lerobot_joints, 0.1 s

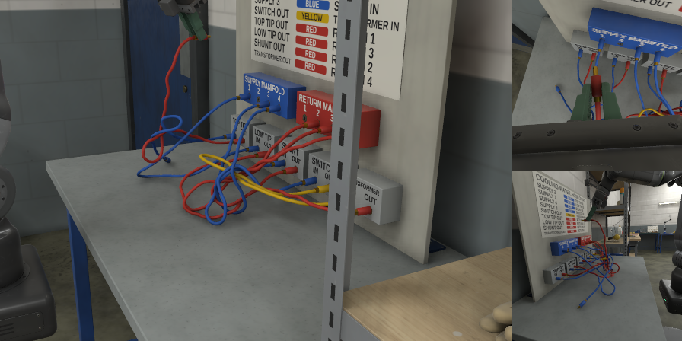R joints -26 14 68 -4 67 8, 576 168 368, 49 17 -85, 32 -95 -1, 13. Torso joints 366. Base. Camera 60 -1128 498, 44 84 -31, 89 -46 1
{"j1.pos": -26.4, "j2.pos": 14.3, "j3.pos": 67.8, "j4.pos": -4.1, "j5.pos": 66.6, "j6.pos": 8.3, "grip.pos": 12, "t1.pos": 365.5, "forward.pos": 0.0, "left.pos": 0.0, "turn_left.pos": 0.0}

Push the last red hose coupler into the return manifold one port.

{"j1.pos": -21.0, "j2.pos": 12.8, "j3.pos": 72.8, "j4.pos": -3.3, "j5.pos": 63.1, "j6.pos": 6.9, "grip.pos": 0, "t1.pos": 365.6, "forward.pos": 0.1, "left.pos": 0.0, "turn_left.pos": 0.0}
